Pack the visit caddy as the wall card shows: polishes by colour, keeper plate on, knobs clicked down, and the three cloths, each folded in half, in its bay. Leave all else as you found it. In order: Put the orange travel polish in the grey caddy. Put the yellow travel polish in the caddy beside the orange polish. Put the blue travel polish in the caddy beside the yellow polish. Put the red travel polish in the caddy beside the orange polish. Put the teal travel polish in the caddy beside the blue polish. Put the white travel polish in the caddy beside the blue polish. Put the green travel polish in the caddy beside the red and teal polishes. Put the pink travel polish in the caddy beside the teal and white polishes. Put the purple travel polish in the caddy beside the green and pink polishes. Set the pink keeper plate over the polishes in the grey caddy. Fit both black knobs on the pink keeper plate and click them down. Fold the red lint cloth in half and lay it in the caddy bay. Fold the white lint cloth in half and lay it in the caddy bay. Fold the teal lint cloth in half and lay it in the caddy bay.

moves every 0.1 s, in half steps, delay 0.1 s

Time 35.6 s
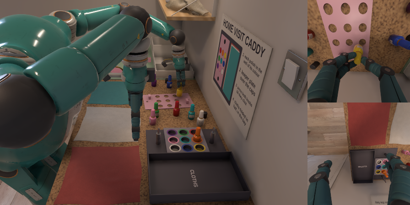C531 R492591380500600499493501600126t500425646i512574647m488574647e459545314 L538638516514599501494500600008t500513645i512486647m488490647e469563556

L495476431498504501500
L496458435500504500500
L500446438500506500500
L500438438500508500500
L499440436500508500500
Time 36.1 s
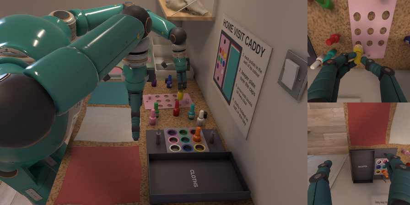C531 R492591380500600499493501600126t500425646i512574647m488574647e459545314 L537628500514599500498500600008t500513645i512486647m488490647e475559549

L503450430498510501500e525474460
L506466427498514501500
L510482419500518500500
L511494412500522500500
L514500407500524500500
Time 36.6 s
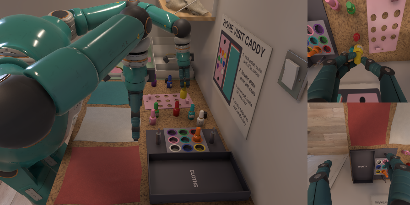C531 R492591380500600499493501600126t500425646i512574647m488574647e459545314 L539619480514599498511500599008t500513645i512486647m488490647e483556535

L514500409500524500500
L514500409500524500500
L512500410499524498500
L512500408499524498500
L514500409500524500500
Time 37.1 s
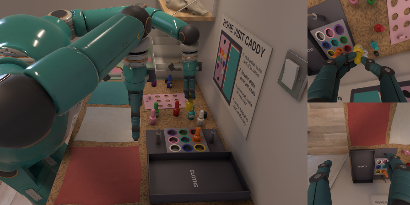C531 R492591380500600499493501600126t500425646i512574647m488574647e459545314 L542619455513599495533500595008t500513645i512486647m488490647e490558515

L514500409500524500500
L513502411499524498500
L512504418499522498500
L511508427500518500500
L510518443500514500500
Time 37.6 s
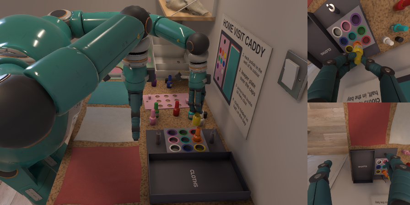C531 R492591380500600499493501600126t500425646i512574647m488574647e459545314 L546620432511599493552500585008t500513645i512486647m488490647e492560491

L509532456499510498500
L508544471
L508550482
L507546491
L504538494
